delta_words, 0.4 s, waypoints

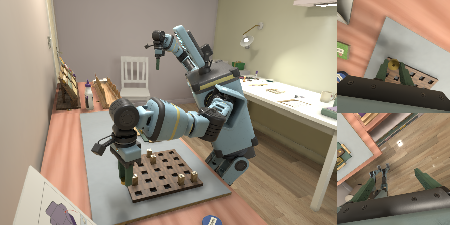R -67 252 1616, 0 100 0, -3 0 100, 110. L -112 427 569, 0 100 0, -58 0 81, 30. Base. Camera 1509, 2 35 94, 100 -4 0

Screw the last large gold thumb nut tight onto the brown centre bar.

R away 1 L left 10 up 30 away 90 tipaway 0 close 29 B500501500
